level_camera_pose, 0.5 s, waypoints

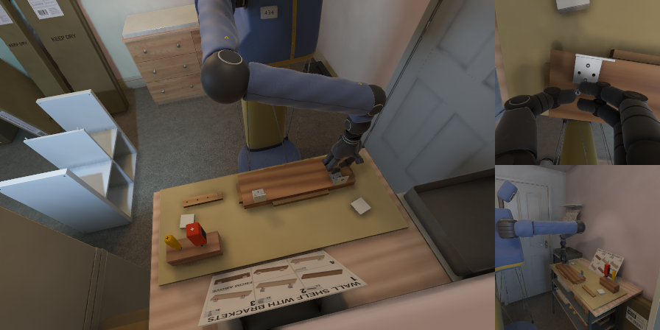R 323 831 542, 1 100 0, -96 1 -28, 2, tips 0 -14 158, 15 11 160, -15 10 159. Camera 914, -6 82 57, 100 7 0
R581708386501600500404501472002t500500500i500500500m500500500

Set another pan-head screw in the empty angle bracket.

R582709380501600500404501472001t500500499i500499499m500501500
